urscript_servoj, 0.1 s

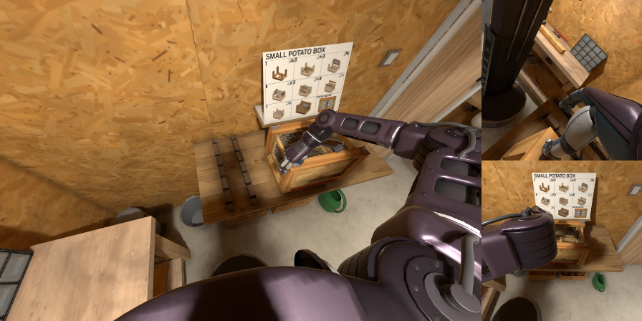R joints 81 66 -105 88 127 -67 -98, 411 -274 240, -1 0 -100, -27 96 0, 63, tips 13 3 105, 20 78 106, 5 79 105, -8 34 54, -18 33 49. Torso joints 924. Base. Head -11 54. Camera 123 -18 755, 57 -11 -81, -20 -98 0
servoj([1.4187, 1.1445, -1.8392, 1.5391, 2.2210, -1.1726, -1.7171])
rq_move(56)
set_thumb([0.013, 0.003, 0.105])
set_index([0.020, 0.078, 0.106])
set_middle([0.005, 0.079, 0.105])
set_ring([-0.008, 0.034, 0.054])
set_little([-0.018, 0.033, 0.049])
set_torso([0.924])
set_base([0.000, 0.000, 0.0000])
set_head([-0.1990, 0.9498])

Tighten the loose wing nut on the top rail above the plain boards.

servoj([1.4196, 1.1533, -1.8392, 1.5806, 2.2093, -1.1538, -1.6886])
rq_move(58)
set_thumb([0.012, 0.001, 0.105])
set_index([0.020, 0.079, 0.106])
set_middle([0.006, 0.078, 0.105])
set_ring([-0.008, 0.034, 0.056])
set_little([-0.018, 0.033, 0.050])
